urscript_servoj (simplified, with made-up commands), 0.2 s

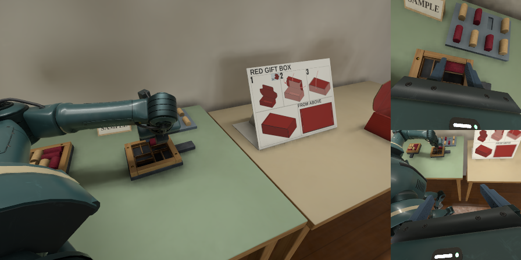R joints 36 88 30 116 -36 95 -15, 249 -283 1215, 35 70 -62, 92 -37 10, 110. L joints 71 75 -72 125 -134 103 102, 425 425 902, 34 56 -76, 85 -52 -1, 45. Torso joints 302. Base. Head 34 34. Camera 102 50 1248, 68 47 -56, 57 -82 0
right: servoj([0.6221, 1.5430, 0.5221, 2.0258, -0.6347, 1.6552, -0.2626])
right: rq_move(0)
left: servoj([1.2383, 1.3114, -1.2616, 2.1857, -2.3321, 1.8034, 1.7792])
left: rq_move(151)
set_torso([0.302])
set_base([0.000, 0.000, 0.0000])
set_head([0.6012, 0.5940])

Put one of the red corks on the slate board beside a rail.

right: servoj([0.6211, 1.5466, 0.5206, 2.0249, -0.6331, 1.6527, -0.2650])
left: servoj([1.2392, 1.3081, -1.2601, 2.1799, -2.3232, 1.8027, 1.7767])
left: rq_move(164)
set_base([0.000, 0.000, -0.0001])
